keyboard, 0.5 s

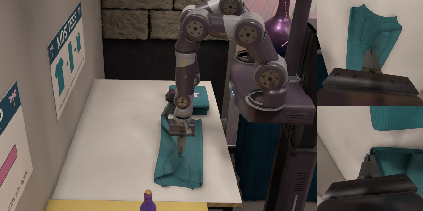R 46 919 1559, -53 85 1, 85 53 -1, 4. L 100 870 1215, 0 100 0, -100 0 1, 2. Base. Camera 967, 1 49 87, 100 -2 0

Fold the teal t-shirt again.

R> d5 f11 j7 x1 L> d21 f35
